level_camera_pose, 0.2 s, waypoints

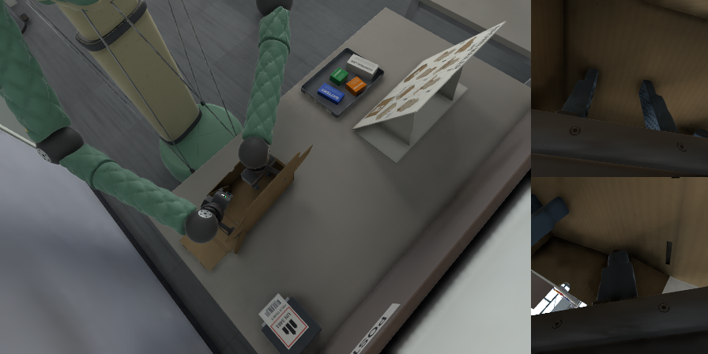R -208 899 294, 14 75 64, -53 60 -59, 0. L -95 914 355, 0 100 0, -67 0 -75, 50. Base. Camera 929, -8 93 37, 100 9 0
R448725323514575564447560441000 L476729339500600500433500425050 B500500500

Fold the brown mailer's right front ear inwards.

R448725325512575565447560441000 L476731339500600500433500425050
